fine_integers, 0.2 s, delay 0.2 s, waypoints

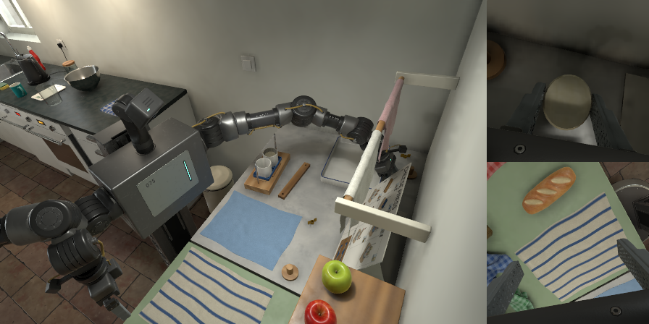R 360 -330 331, 0 0 -100, -98 19 0, 110. L 674 692 69, 56 12 -82, 21 -98 0, 52. Base. Camera 896 -282 1026, -58 48 -66, 72 68 -14
36013,-33049,33132,-19985,24221,44,11000,67398,69152,6875,-29237,-3038,-9211,5155,0,0,0

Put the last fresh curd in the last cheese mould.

35984,-33071,33134,-19983,24216,46,11000,65768,68652,9349,-29266,-2899,-9230,5090,-1,-1,-12
